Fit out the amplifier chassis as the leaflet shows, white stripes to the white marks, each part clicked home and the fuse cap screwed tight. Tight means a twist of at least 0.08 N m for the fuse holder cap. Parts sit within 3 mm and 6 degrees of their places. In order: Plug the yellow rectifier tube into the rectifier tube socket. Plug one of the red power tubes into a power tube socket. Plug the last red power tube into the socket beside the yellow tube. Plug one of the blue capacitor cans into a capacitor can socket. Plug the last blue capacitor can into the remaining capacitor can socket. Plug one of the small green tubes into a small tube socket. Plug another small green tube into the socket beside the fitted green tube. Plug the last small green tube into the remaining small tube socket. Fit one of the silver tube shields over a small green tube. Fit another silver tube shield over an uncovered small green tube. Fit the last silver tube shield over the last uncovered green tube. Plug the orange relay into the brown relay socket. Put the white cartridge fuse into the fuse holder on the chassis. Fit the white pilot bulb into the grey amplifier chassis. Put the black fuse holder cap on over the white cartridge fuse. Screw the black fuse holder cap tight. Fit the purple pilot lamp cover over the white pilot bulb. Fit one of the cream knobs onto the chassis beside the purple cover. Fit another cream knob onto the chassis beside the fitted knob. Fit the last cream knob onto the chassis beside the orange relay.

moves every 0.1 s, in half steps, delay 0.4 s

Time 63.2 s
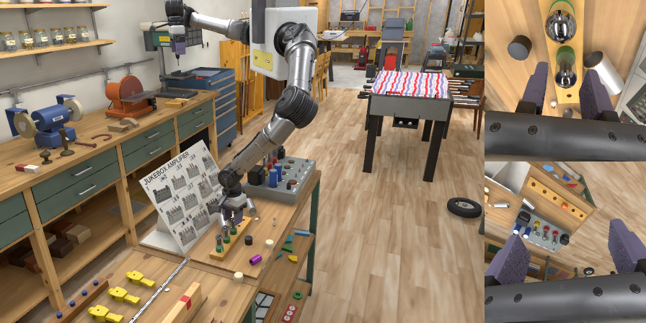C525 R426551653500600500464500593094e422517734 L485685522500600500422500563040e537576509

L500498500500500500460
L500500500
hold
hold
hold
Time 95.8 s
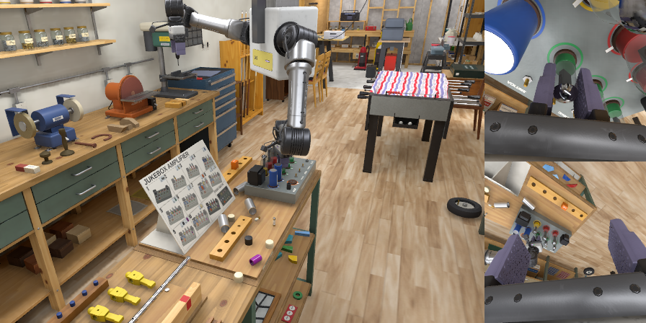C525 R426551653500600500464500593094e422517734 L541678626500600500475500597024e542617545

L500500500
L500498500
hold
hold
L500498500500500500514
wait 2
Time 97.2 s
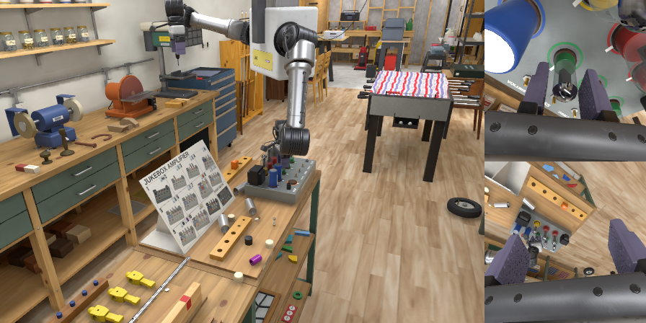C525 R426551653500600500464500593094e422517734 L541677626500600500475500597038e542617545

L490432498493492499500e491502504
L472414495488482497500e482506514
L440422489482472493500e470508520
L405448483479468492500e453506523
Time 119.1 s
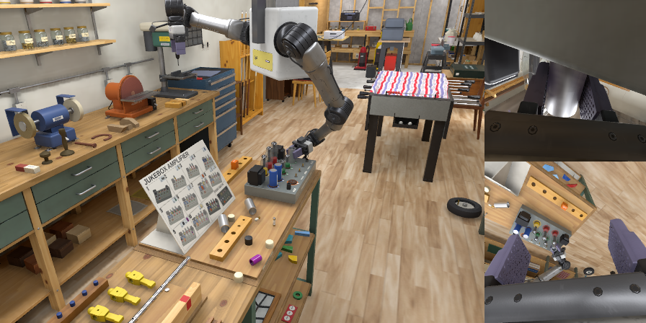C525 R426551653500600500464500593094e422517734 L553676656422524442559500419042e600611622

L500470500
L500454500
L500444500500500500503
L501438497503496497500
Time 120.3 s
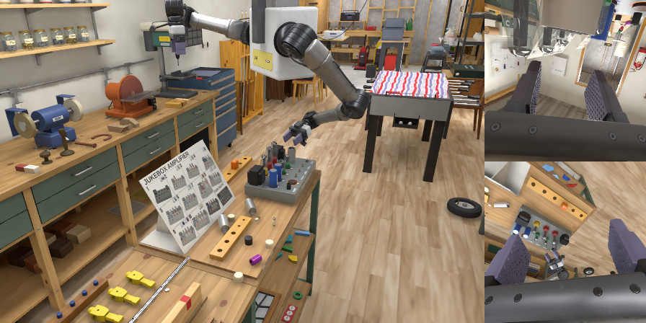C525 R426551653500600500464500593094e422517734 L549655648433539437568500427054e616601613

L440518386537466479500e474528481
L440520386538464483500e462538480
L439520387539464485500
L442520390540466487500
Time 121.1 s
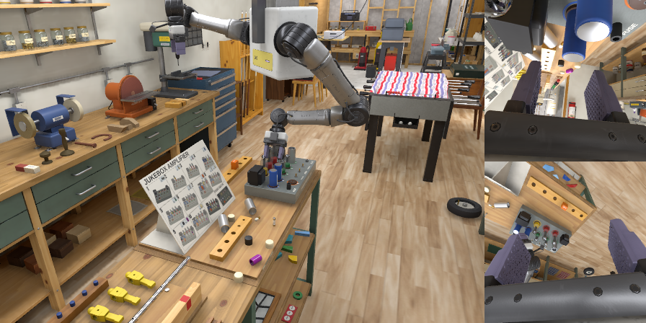C525 R426551653500600500464500593094e422517734 L526659601483584449595500468054e611608602

L447564412542466501500e419540471
L459578433540468502500e430530481
L469584455535472504500e442522489
L485570476523480503500
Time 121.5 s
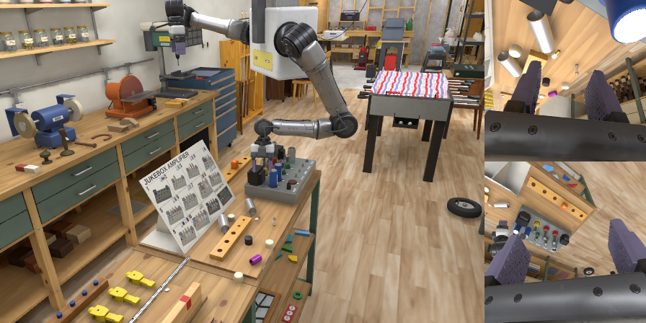C525 R426551653500600500464500593094e422517734 L513665578498596473600500492054e596619594

L495548494514488502500
L500524500507494501500
hold
L500500500
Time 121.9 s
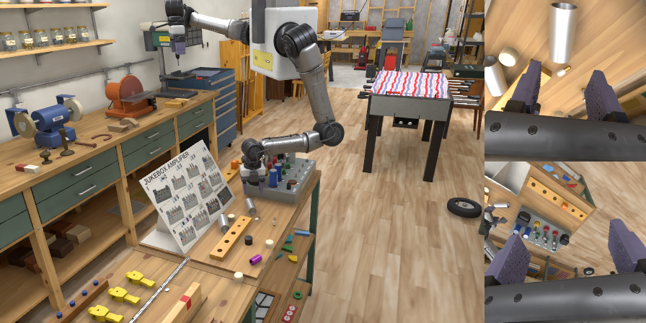C525 R426551653500600500464500593094e422517734 L503682563499600504599500517054e579626589

hold
L501502502503500501500
L499510503515500504500
L498522505527500506500
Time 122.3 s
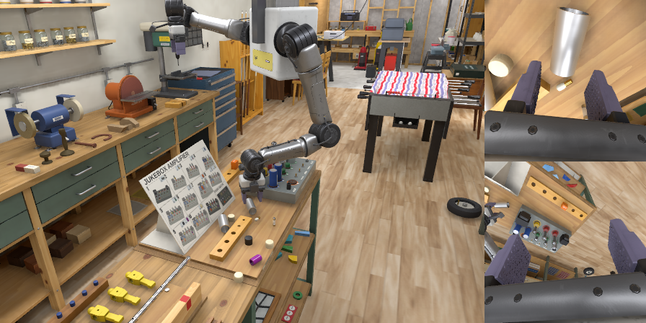C525 R426551653500600500464500593094e422517734 L503687563499600509598500521054e578626589

L499538503525500506500
L499550503517500503500e481504497
L501552502
L499544503
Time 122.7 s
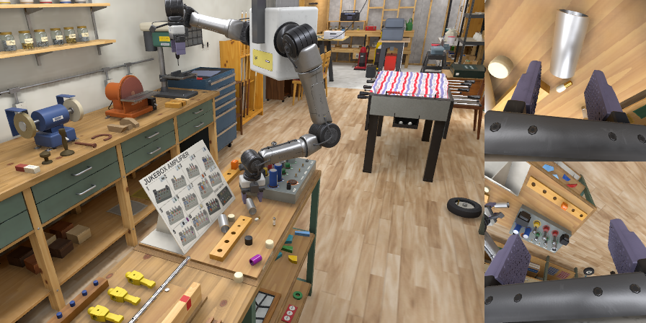C525 R426551653500600500464500593094e422517734 L503688563497599513598500521054e578626589

L502526499
L502510499
hold
L500500500500500500460
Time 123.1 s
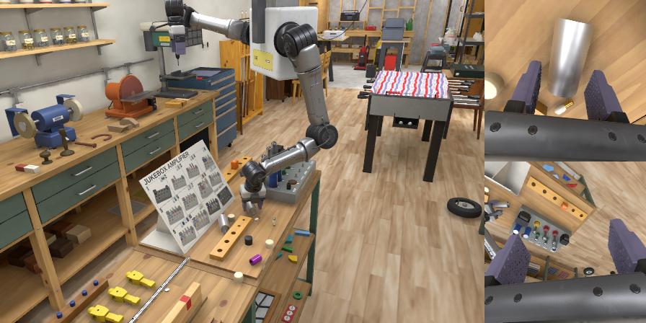C525 R426551653500600500464500593094e422517734 L503697564495597525598500521054e575627587

L500498500500500500460
L500498500500500500460
L500500500
L500500500500500500460
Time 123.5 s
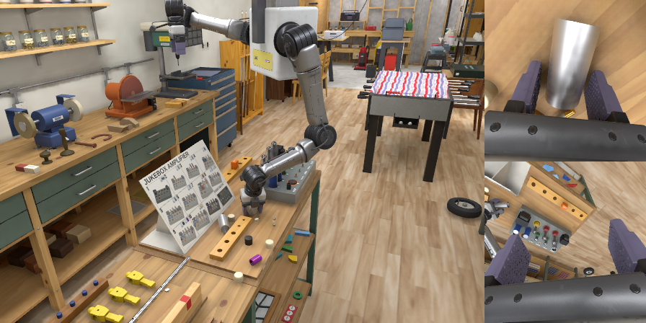C525 R426551653500600500464500593094e422517734 L503700564495597525598500521054e574627587

L500500500500500500490
L500500500500500500490
L500500500500500500490
hold
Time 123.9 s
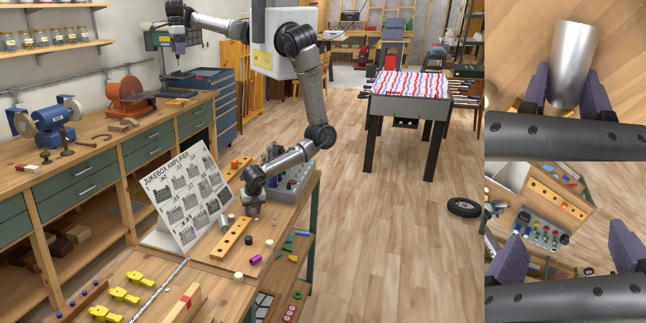C525 R426551653500600500464500593094e422517734 L503700564495597525598500521037e574627587

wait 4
L500486500497504499500
L499468498493508499500
L503440497481522497500
L506416499471536498500e538488487
L510392509461550500500e552482483
L515380519455556503500e560476478
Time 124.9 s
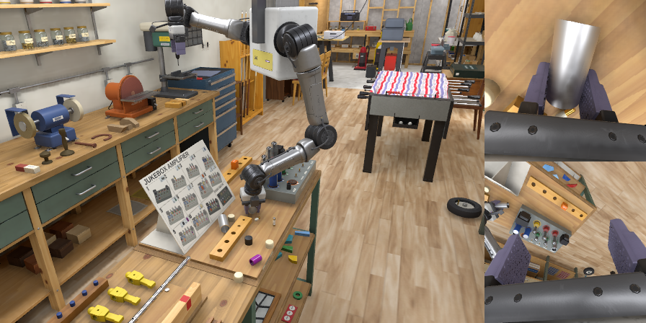C525 R426551653500600500464500593094e422517734 L503697563496597523598500518037e575627586

L524380535453560508500e572466474
L534390553453560512500e581458479
L544408574454560519500e591448488
L551424589455562522500e599440495
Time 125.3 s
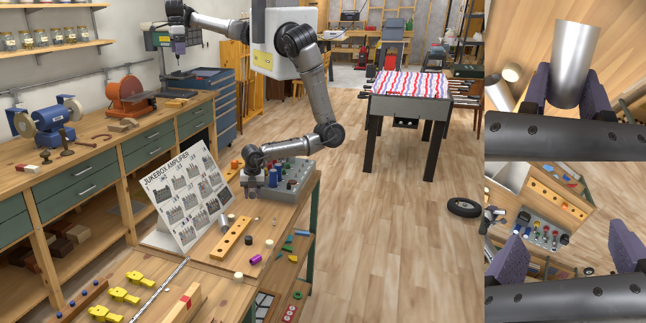C525 R426551653500600500464500593094e422517734 L504679564499600502600501491037e582625584

L556446600458562528500
L557462608462562532500
L559478616466562537500
L558486619471560539500
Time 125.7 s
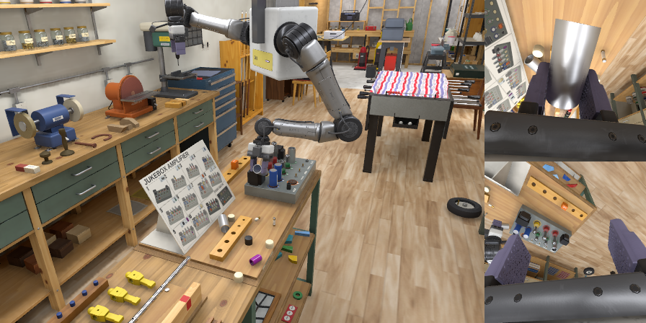C525 R426551653500600500464500593094e422517734 L512658576484594472587500451037e598616580

L560492624476562544500
L561494626479564547500
L564498629486564548500e509478467
L563502627491562548500e487506460
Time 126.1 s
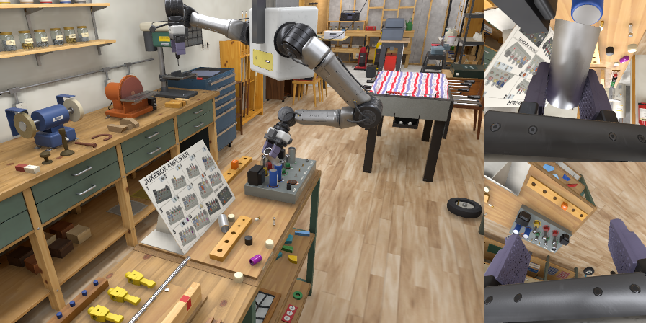C525 R426551653500600500464500593094e422517734 L523651598449577463558499419037e617601580

L559508616496558545500e470526463
L551516600500550539500e462536473
L535522568501538528500e463536481
L519524538501524517500e470530487
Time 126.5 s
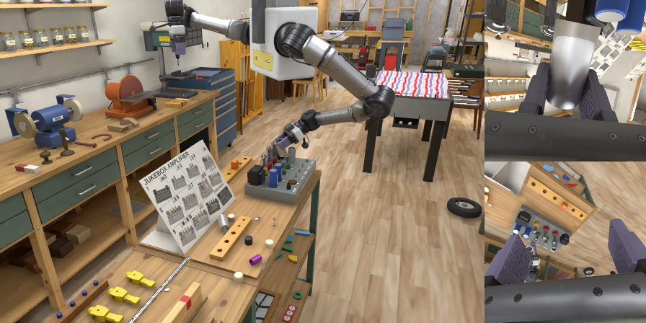C525 R426551653500600500464500593094e422517734 L536649624415551484519500402037e625592577

L508518514500512509500
hold
L501502502500502500500
hold
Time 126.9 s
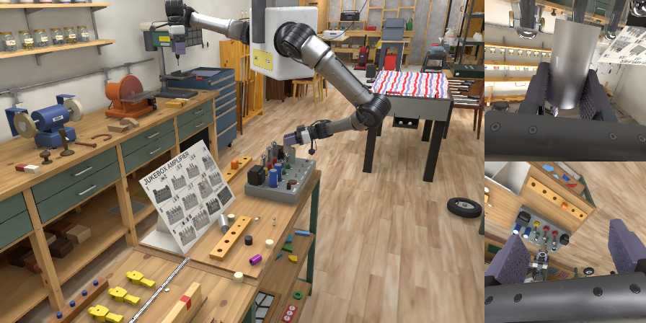C525 R426551653500600500464500593094e422517734 L545652641405528511488500401037e619597572

hold
L499504498
L502508499
L500520500
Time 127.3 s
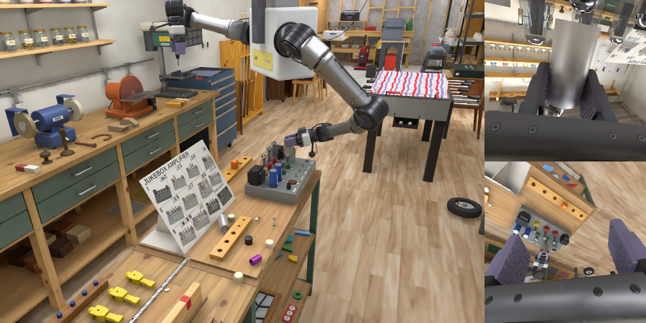C525 R426551653500600500464500593094e422517734 L546654642404526515485500401037e616600571

L500532500
L498538501
L500538500
L500538500
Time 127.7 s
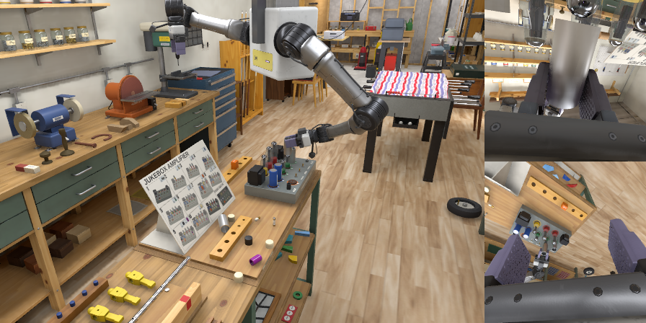C525 R426551653500600500464500593094e422517734 L546655642404526515484500401037e616600571

L500538500
L500538500
L500536500
L500524500
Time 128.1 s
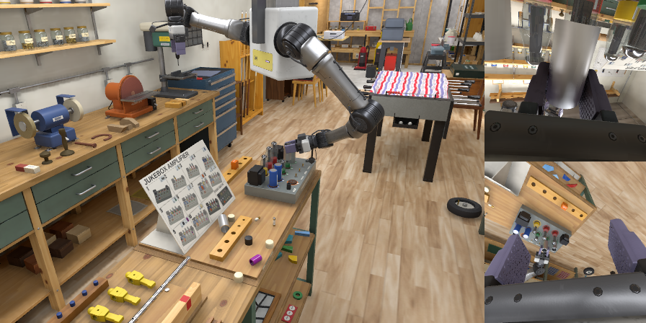C525 R426551653500600500464500593094e422517734 L546664642404525515485500401037e612604573

hold
hold
hold
L502502499
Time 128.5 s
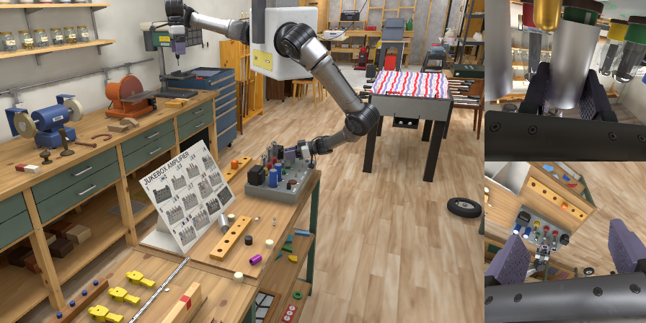C525 R426551653500600500464500593094e422517734 L546670642404525515485500401037e610607575

L502504499
L500506500
L498508501
L500510500
L500510500
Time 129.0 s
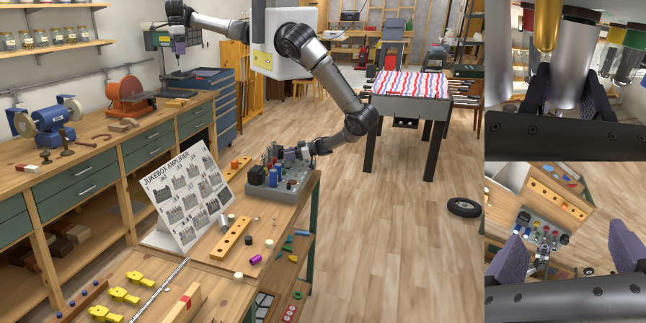C525 R426551653500600500464500593094e422517734 L546671642404526515485500401037e610607575

L500510500
L497512499
L497514499
L497516499
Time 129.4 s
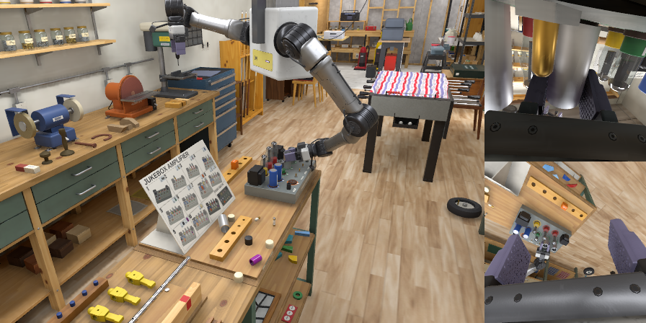C525 R426551653500600500464500593094e422517734 L546673642404525515485500401037e609608576

hold
hold
L498508501
L498504501
L500502500
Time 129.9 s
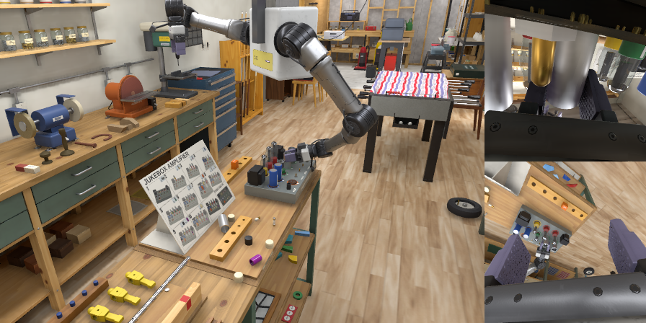C525 R426551653500600500464500593094e422517734 L546673642404525515485500401037e608609576

hold
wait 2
L500498500
L500496500
hold
